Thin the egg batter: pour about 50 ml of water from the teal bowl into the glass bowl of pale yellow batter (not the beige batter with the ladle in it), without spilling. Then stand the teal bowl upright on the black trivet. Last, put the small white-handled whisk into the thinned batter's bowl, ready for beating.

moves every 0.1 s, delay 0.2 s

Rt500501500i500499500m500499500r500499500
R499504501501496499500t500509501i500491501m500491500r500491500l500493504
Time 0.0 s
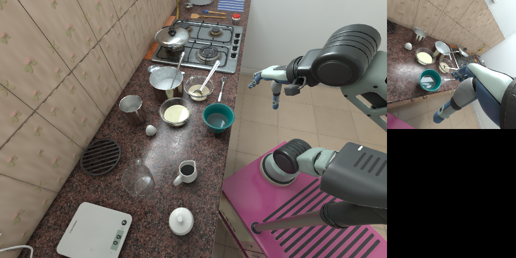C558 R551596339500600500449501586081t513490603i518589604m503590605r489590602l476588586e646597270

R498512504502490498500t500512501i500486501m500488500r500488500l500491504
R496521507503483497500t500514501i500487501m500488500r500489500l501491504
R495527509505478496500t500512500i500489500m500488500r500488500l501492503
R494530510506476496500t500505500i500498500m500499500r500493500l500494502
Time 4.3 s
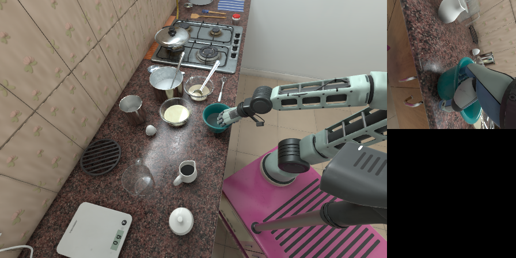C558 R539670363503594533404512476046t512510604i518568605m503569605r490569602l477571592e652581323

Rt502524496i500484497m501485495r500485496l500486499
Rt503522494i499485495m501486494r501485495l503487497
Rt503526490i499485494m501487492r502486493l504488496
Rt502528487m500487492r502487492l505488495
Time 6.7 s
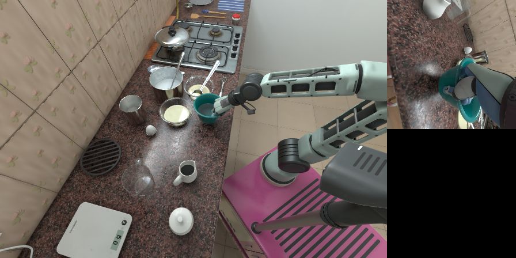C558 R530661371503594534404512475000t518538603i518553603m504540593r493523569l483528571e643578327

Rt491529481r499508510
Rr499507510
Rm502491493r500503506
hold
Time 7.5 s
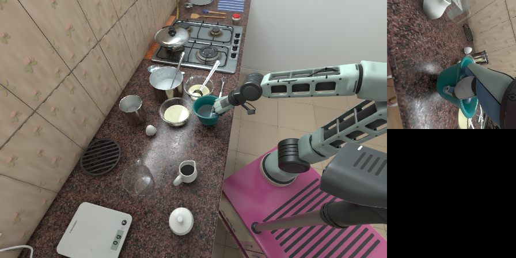C558 R530661371503594534404512475000t518539603i519552603m503541593r491534586l485529572e643578327

R489490503505497497500
R488491502503497495500
R488492501501499493500
R490492500500500492500
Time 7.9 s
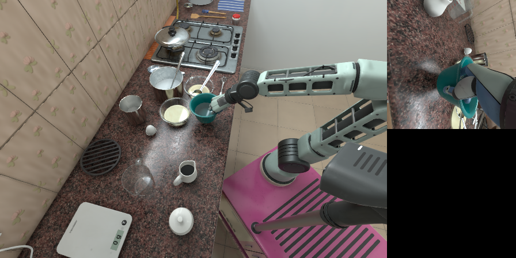C558 R526658373504592540406517472000t518539603i519552603m503541593r491534586l485529572e639577327

R492492500499500492500
R493491500499500492500
R493491500500500492500
R492493500500500492500
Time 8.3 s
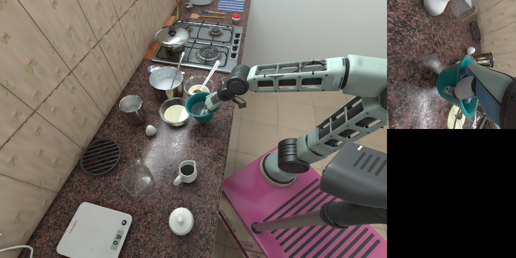C558 R522655374515591540409528471000t518539603i519552603m503541593r491534586l485529572e631576329

R492493499499500492500
R493493499499500492500t495528482
R493493500499500492500t493528482r500499499
R492493500499500492500t492529481
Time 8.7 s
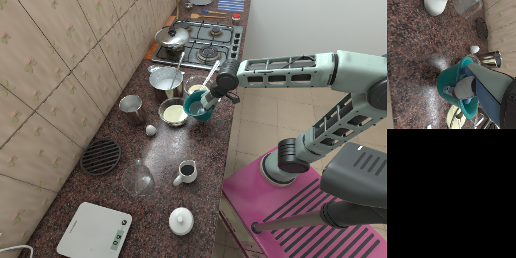C558 R519652374527588539413540470000t518539603i518552603m503541593r491533586l485529572e623575331

R492494500499500492500t490529481
R492495500499500492500r500498498
R492495500500499493500r501497497
R493495499500499493500
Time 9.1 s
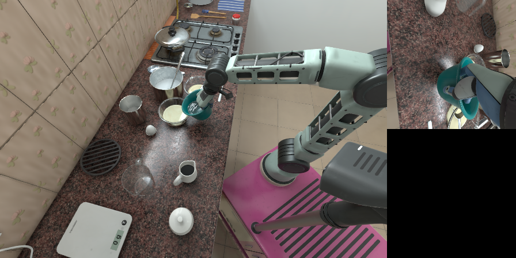C558 R517649374538585537419550470000t518539603i518552603m503541593r491533585l485529572e614575333

R494496499499500494500t494528482
Rt493528482
Rt491529481
Rt489529481r500499499
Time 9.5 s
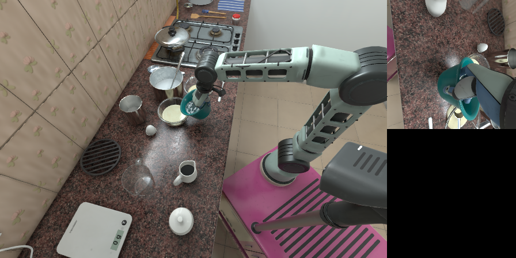C558 R514648374547581536425558469000t518539603i518552603m504540593r492532584l485529572e607575335

hold
hold
hold
hold
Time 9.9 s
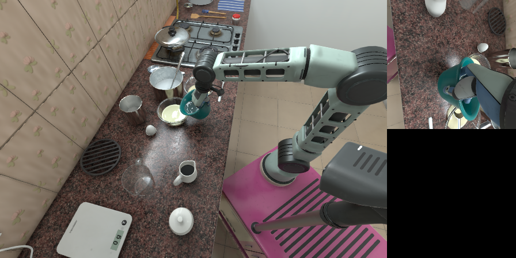C558 R514648374547580536425558468000t518538603i518552603m504540593r492532584l485529572e606575335

hold
hold
hold
hold
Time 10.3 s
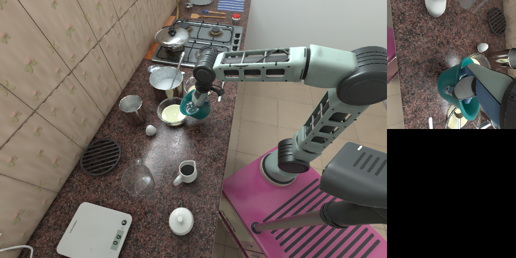C558 R514648374547580536425558468000t518538603i518552603m504540593r492532584l485529572e606575335

R499499500500500499500
R498498500
R497498499500500498500t493528482r500498498
R496498499500500497500t491529481r500498497
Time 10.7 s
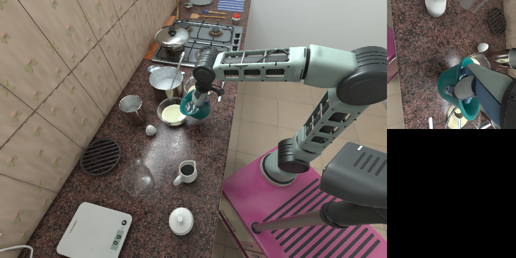C558 R514648374548580536426559468000t518538603i518551603m504540593r492532584l485529572e606575335

R496498499500500497500t489529481r501497497
R497499500500500497500
R497498500
R497498499500500499500
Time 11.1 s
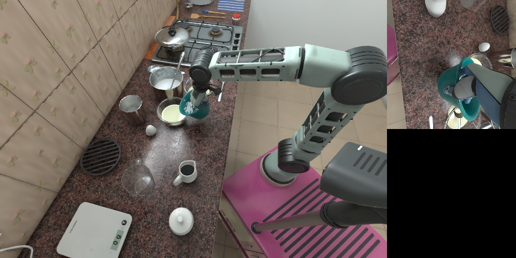C558 R513647374551578536428562468000t518538603i518551603m504540593r492531582l485529572e603576336

hold
hold
R500500499501500500500
hold
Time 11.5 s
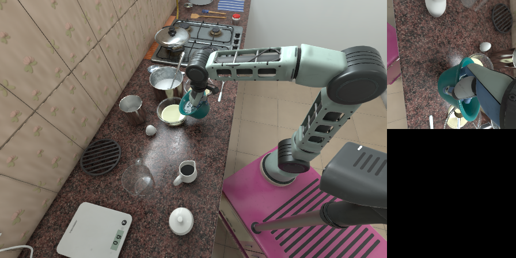C558 R512646374553577536430563468000t518538604i518551603m504540593r492530582l485529572e601576336

hold
hold
hold
hold
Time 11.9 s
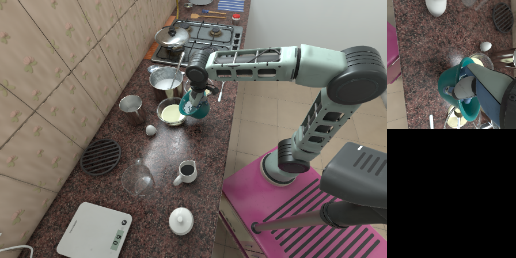C558 R512647374553576536430564468000t518538604i518551603m504540593r492530582l485529572e601576336

hold
R499499500500500500500
R498498500500500499500
R498498499500500498500
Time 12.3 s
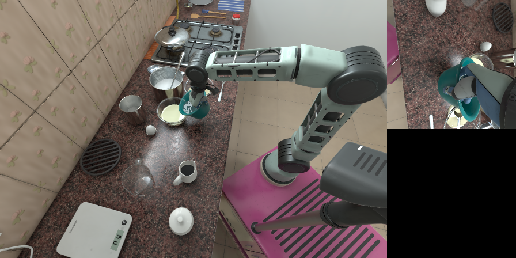C558 R512647374553576536430564468000t518538604i518551603m504540593r492530582l485529572e601576336

R497498499500500498500
R496497499500500497500
R496497499500500496500
R496498499500500496500
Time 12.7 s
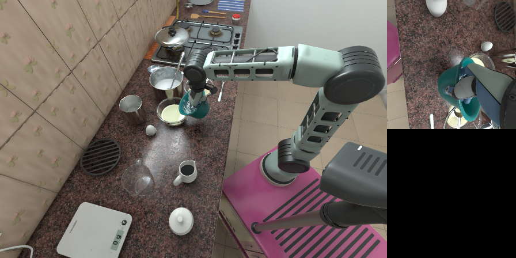C558 R511646375556575536432566468000t518538604i518551603m504539593r492530582l485529572e599576336

R495498500500500496500
R495498500500500496500
R495498499500500496500
R496498499500500497500t492528482
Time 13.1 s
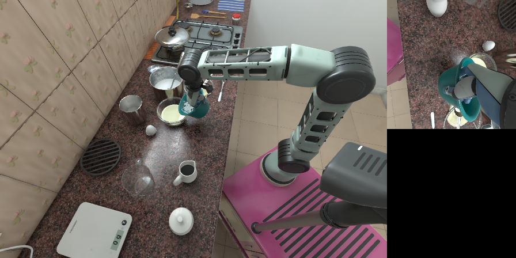C558 R510645375560571536436570468000t518538604i518551603m504539593r492530582l485529572e595577338

R496498499500500497500t490529481
Rt488530481
R498499499500500499500
hold
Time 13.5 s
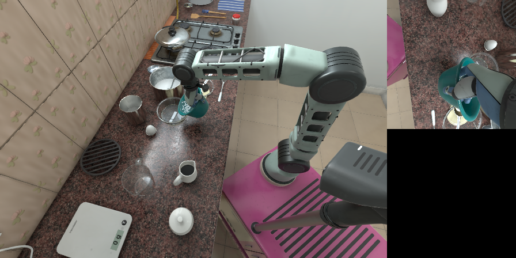C558 R508644375565568535441574468000t518538604i518551603m504539593r492530582l485529572e590578339

hold
hold
hold
hold
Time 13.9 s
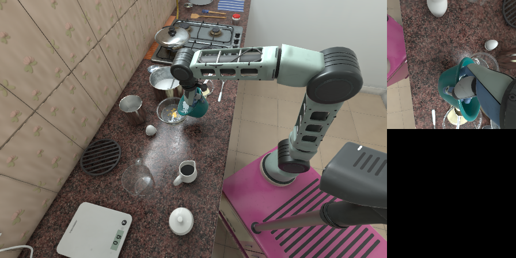C558 R508644375565567535441574467000t518538604i518551603m504539593r492530582l485529572e590578339

hold
hold
hold
hold
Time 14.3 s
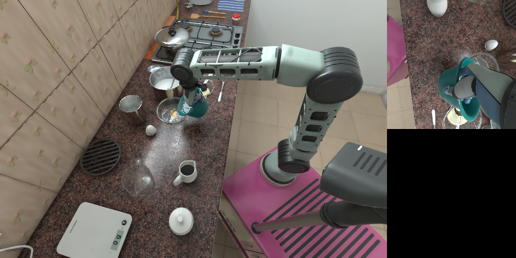C558 R508644375565567535441574467000t518538604i518551603m504539593r492530582l485529572e590578339

hold
hold
hold
hold
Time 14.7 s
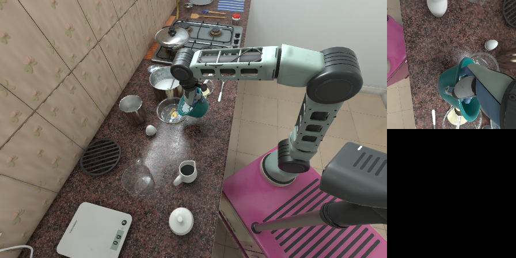C558 R508644375565567535441574467000t518538604i518551603m504539593r492530582l485529572e590578339

hold
hold
hold
hold
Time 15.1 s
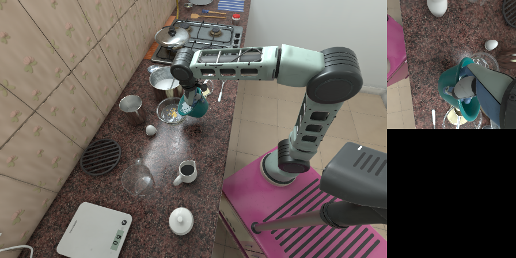C558 R508644375565567535441574467000t518538604i518551603m504539593r492530582l485529572e590578339

hold
hold
hold
hold
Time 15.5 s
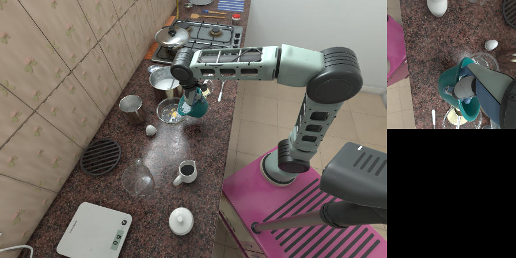C558 R508644375565567535441574468000t518538604i518551603m504539593r492530582l485529572e590578339

hold
hold
hold
hold
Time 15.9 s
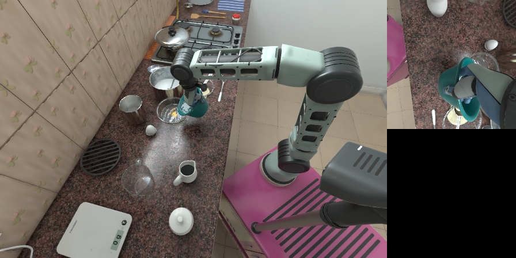C558 R508644375565567535441574468000t518538604i518551603m504539593r492530582l485529572e590578339

hold
hold
hold
hold
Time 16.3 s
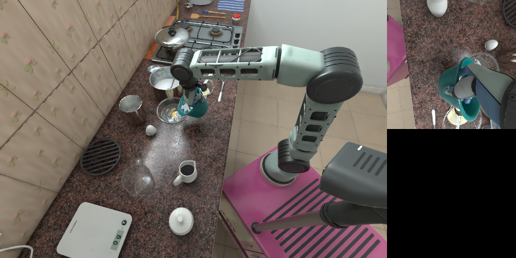C558 R508644375565567535441574468000t518538604i518551603m504539593r492530582l485529572e590578339

hold
R503502498501500505500
R507505498501500510500
R511507499501500512500
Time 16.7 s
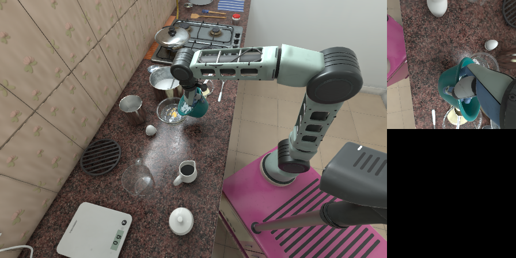C558 R508644375565567535441574468000t518538604i518551603m504539593r492530582l485529572e590578339

R512508499501500514500
R511508499500500515500t490530481
R511508499500500515500t488530480
R512508499501500515500
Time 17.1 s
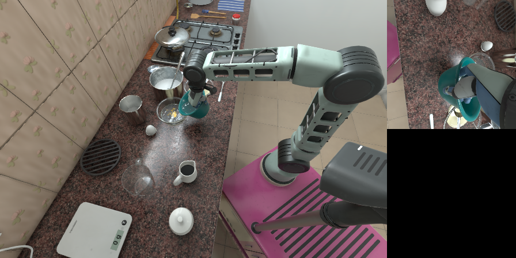C558 R512647375553576536430564469000t518538604i518551603m504539593r492530581l485529572e601576336

R513507498501500515500
R513503498501500514500t488530481
R513500499501499514500
R513498499501499515500
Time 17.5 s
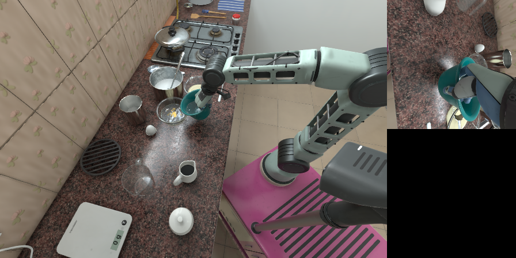C558 R516651374535586537417547469000t518538604i518552603m504540593r492530582l485529572e615575332

R513497499500500515500
R513496499500500513500
R511497499501500511500
R506498499501500507500
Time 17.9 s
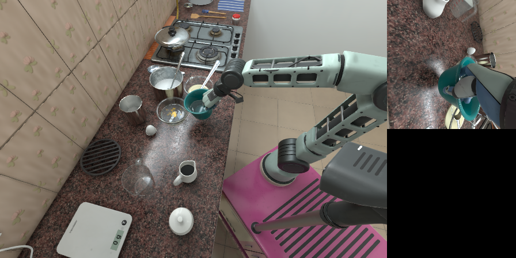C558 R521652374516591538410529469000t518538604i518552603m504540593r492530582l485529572e629576329

R502498499500500503500
hold
hold
hold
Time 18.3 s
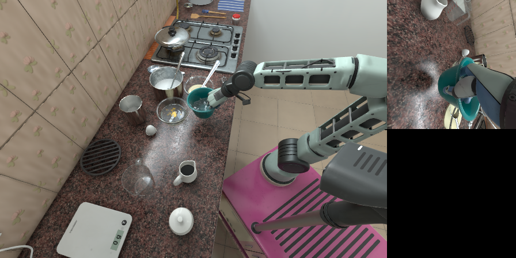C558 R524652374507592538407520469000t518538604i518552603m504540593r492530582l485529572e636577327

hold
hold
R500498498
R497494497500500501500
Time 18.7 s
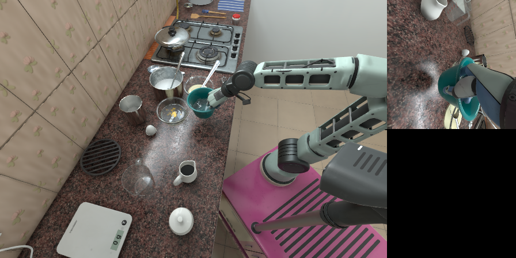C558 R524652374507592538407520469000t518538604i518552603m504540593r492530582l485529572e636577327

R494488496500501502500
R490482494501501503500
R486477492501501504500
R480474488500501504500
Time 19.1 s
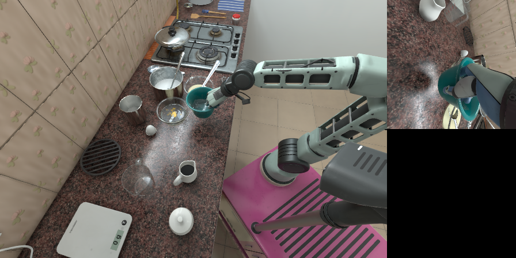C558 R522649373506592538407518470000t518538604i518552603m504540593r492530582l485529572e636577327

R473473485500501504500
R466479482
R460486480500501502500
R457494479500500502500
